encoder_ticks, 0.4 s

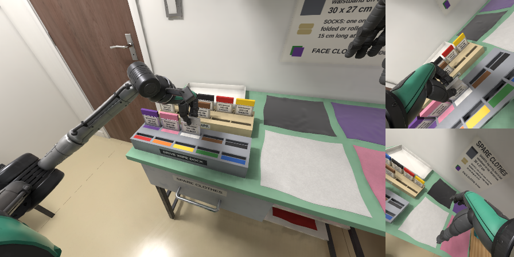R joints 105 41 -52 108 -111 110 -126, 511 -144 1129, 0 0 -100, 100 0 0, 96, tips 15 -12 123, 21 106 124, 4 106 125, -13 107 122, -28 104 102. L joints 51 51 -29 118 51 -79 27, 553 195 916, 9 -5 -99, -96 27 -10, 7, tips 16 -33 125, 23 -56 127, 4 -53 125, -13 -49 121, -28 -50 109. Torso joints 180. Base. Head 20 30. Camera 176 31 1231, 69 30 -66, 33 -94 -7
3240,2518,1458,3272,786,3296,615,96,15,-12,123,21,106,124,4,106,125,-13,107,122,-28,104,102,2630,2629,1721,3392,2627,1150,2360,7,16,-33,125,23,-56,127,4,-53,125,-13,-49,121,-28,-50,109,180,0,0,2048,2276,2389

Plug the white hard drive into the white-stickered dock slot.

3239,2519,1459,3272,786,3296,615,96,15,-12,123,21,106,124,4,106,125,-13,107,122,-28,104,102,2630,2630,1721,3393,2630,1151,2359,22,16,-25,124,22,-66,126,4,-64,125,-12,-60,121,-28,-63,109,179,0,0,2048,2275,2389
